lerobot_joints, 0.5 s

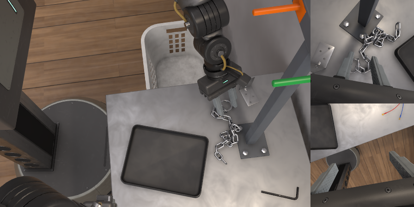R joints -17 132 22 130 -62 29 152, 375 -411 1109, 0 0 -100, 0 -100 0, 110. L joints 86 3 -106 68 -45 -2 -82, 642 -58 875, 26 -42 -87, -85 -53 0, 36. Torso joints 739. Camera 498 -418 1778, -6 38 -92, 100 1 -6
{"right_j1.pos": -17.0, "right_j2.pos": 131.7, "right_j3.pos": 22.4, "right_j4.pos": 129.7, "right_j5.pos": -62.4, "right_j6.pos": 29.3, "right_j7.pos": 151.7, "right_grip.pos": 100, "left_j1.pos": 85.8, "left_j2.pos": 3.3, "left_j3.pos": -105.5, "left_j4.pos": 68.0, "left_j5.pos": -44.6, "left_j6.pos": -1.9, "left_j7.pos": -82.4, "left_grip.pos": 32, "t1.pos": 738.6}

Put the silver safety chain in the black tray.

{"right_j1.pos": -17.1, "right_j2.pos": 131.6, "right_j3.pos": 22.4, "right_j4.pos": 129.6, "right_j5.pos": -62.4, "right_j6.pos": 29.4, "right_j7.pos": 151.7, "right_grip.pos": 100, "left_j1.pos": 84.4, "left_j2.pos": 1.9, "left_j3.pos": -106.1, "left_j4.pos": 65.4, "left_j5.pos": -43.1, "left_j6.pos": -2.0, "left_j7.pos": -83.7, "left_grip.pos": 32, "t1.pos": 738.6}
